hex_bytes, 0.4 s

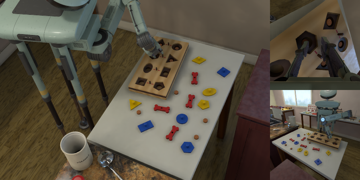R -22 1438 1425, 22 87 44, 79 -43 43, 35. Base. Camera 1501, -8 78 63, 99 10 0

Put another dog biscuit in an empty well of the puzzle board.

80482F81B7F88027FEB62800800800
